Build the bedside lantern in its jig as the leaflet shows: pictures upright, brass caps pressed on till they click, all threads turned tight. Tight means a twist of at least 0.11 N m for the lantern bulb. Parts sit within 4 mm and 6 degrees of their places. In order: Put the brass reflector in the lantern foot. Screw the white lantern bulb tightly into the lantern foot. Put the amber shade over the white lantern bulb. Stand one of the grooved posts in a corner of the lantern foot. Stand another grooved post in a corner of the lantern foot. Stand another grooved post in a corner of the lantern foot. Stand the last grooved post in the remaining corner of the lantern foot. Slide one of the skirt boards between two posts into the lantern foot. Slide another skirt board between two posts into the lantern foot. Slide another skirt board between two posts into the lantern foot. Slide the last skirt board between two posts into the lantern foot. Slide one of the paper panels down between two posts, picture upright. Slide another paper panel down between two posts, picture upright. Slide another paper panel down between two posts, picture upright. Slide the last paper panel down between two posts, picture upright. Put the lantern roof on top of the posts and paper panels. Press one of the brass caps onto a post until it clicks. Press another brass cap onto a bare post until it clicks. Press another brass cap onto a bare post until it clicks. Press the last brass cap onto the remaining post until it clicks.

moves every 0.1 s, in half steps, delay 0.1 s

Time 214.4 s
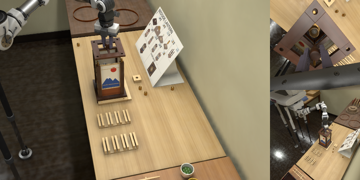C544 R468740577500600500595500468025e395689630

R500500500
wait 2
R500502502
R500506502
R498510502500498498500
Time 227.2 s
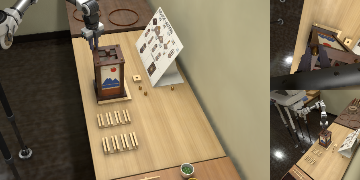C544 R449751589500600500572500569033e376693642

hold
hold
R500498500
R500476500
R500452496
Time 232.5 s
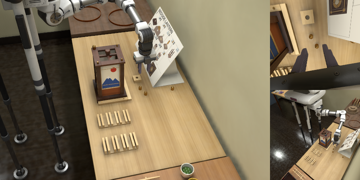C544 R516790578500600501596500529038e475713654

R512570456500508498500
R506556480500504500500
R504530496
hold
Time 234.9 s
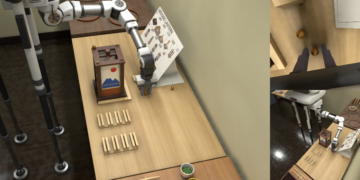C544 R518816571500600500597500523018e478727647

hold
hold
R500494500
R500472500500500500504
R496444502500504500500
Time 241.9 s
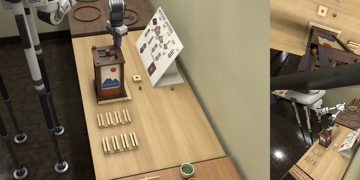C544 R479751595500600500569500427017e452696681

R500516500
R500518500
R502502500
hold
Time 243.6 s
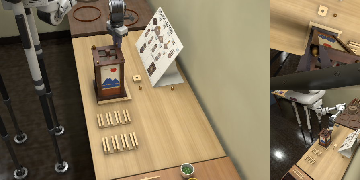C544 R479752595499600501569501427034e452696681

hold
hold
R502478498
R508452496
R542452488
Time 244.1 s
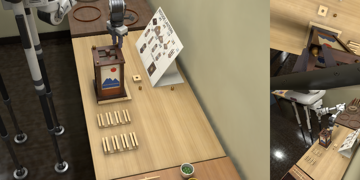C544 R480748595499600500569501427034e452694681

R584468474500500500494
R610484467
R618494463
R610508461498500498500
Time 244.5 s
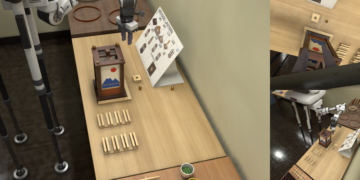C544 R498742590499600500568501427029e462692669

R594530462
R558568474
R518606486
R494624494
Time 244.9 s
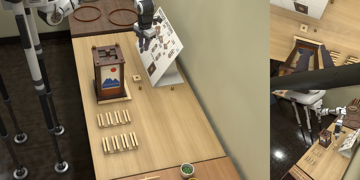C544 R514752583499600500569501427028e470699662

R490628494
R490628494
R490626494500498498500
R490618496
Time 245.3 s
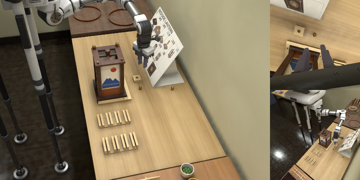C544 R512780582500600500569500427028e471712662

R492606496
R496584496
R498562498e498542498
R500536500498500500500e496530502
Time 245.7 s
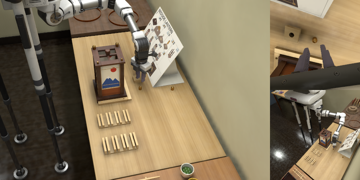C544 R511801581500600500569500428028e472722660

Re498508502
hold
hold
R500524502
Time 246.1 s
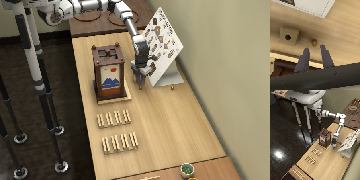C544 R510804581500600500569500427028e472724660

R502548504
R502556502
R500548502502500500482
R500530500
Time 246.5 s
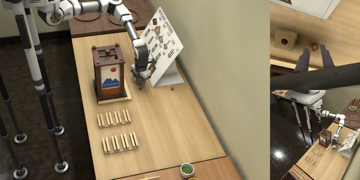C544 R511814582500600500569500427028e472729659

hold
hold
hold
hold
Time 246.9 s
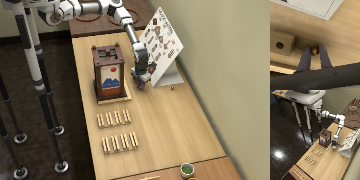C544 R511816582500600500569500427017e472729658

R500494500
R500472500
R500444498500504500504
R504418486500514500500
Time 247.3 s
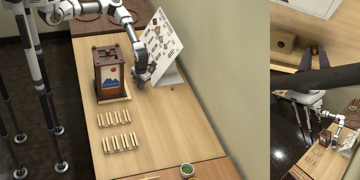C544 R511812582500600500569500427017e472726659

R510400474500526500500
R514392466500534500500e514448482
R516388462500538500500e516452474
R518386460500540500500
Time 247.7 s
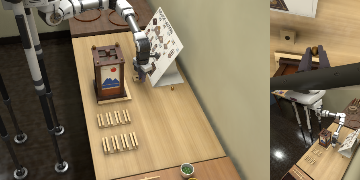C544 R513790576500600500552500415017e475715656

R518386460500540500500
R512392460502542500500
R502396460502542500500
R462418464500542500500
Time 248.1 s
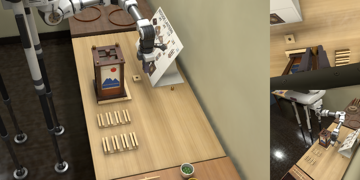C544 R516766567500600500524500403017e478703648

R422440474500542500500
R404442496500542500500
R404436512500540500500
R408440520500538500500
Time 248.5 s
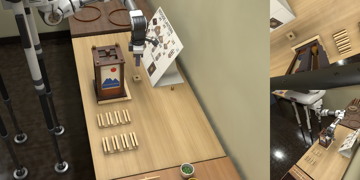C544 R501751563501600500492500400017e475696651

R418454518500534502500
R446488512502522502500
R478520506
R494522502500502502500
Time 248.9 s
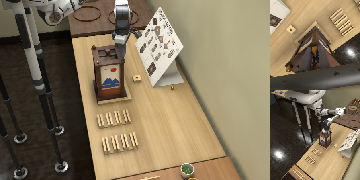C544 R486744566501600500472500404017e473694655

R498508500
R500500500
hold
hold
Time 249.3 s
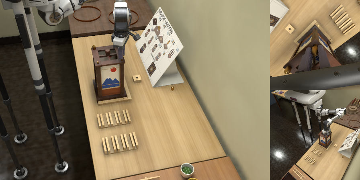C544 R486746566500600500471500404017e473695655

hold
hold
R502500500
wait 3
R500502500
R500508498
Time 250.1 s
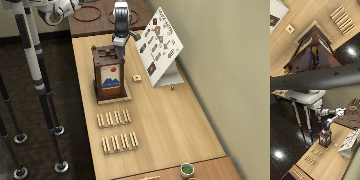C544 R486746566500600500471500404017e473695655

R500510498
R500510498
R500512498
R500512500
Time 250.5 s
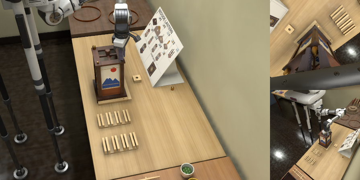C544 R486748566500600500471500404017e473696655

R502512500
R502510500
R500510500
R500508500
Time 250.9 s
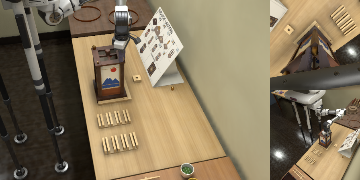C544 R486751566500600500471500404017e473697655

R500510500
R502514500
R502500500
hold
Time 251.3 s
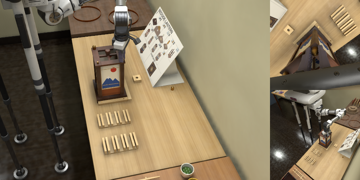C544 R486751566500600500471500404017e473697655

R500500500
hold
hold
hold
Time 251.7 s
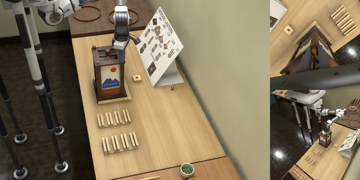C544 R486751566500600500471500404017e473697655

R500500500500500500517
hold
hold
hold
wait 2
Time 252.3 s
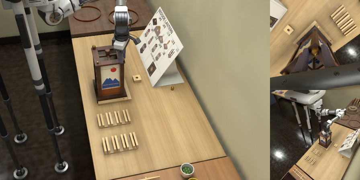C544 R486751566500600500471500404034e473697655

R500494500
R504468502500498500500
R514440504500490500500
R546426508500470498500
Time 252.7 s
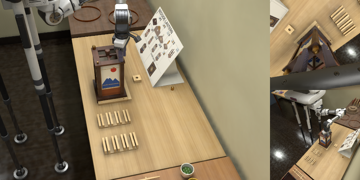C544 R488744566500600500475500403034e473694655

R580430514500448494504
R606448521500434494500
R618474525500428494500
R618514525500426492500
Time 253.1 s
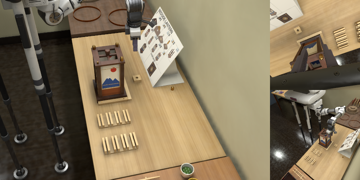C544 R509733570504600501520500402038e472687652

R610552523502424492500
R592584520504426492500
R578604518504428494500
R568614516504428494500
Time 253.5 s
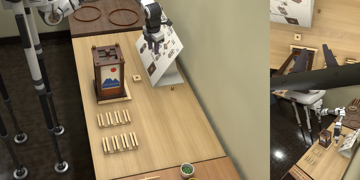C544 R529749575506600507569501427038e476691647

R566616514506430494500
R566614514506430496500
R566614514506430496500
R564616514506430496500
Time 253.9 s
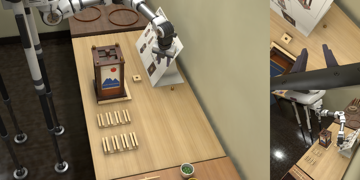C544 R543773579503599515596501472038e481703637

R562614514506432498500
R556610512506438500500
R546602508506448500500
R526582504504470498500
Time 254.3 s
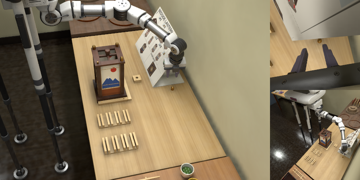C544 R555795581495598520598501518038e485718620

R510560502502488498500
R502532502
hold
hold
